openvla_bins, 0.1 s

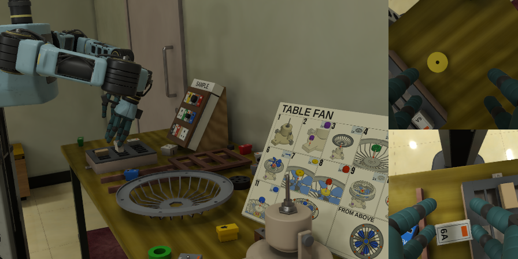R -264 31 1502, -40 92 8, -28 -20 94, 36, tips 19 -26 131, 19 26 131, -19 29 132, -19 -29 132. L -313 -64 1781, -19 94 30, 28 -24 93, 78, tips 19 47 131, 19 -47 131, -19 -47 131, -19 47 131. Base. Camera 481, -6 -97 -23

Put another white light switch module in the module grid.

130 123 141 129 158 134 83 128 128 128 128 128 128 128 127 128 128 128 128 128 128 128 128 128 128 178 128 128 128 128 128 128 128 128 128 128 128 128 128 128 128
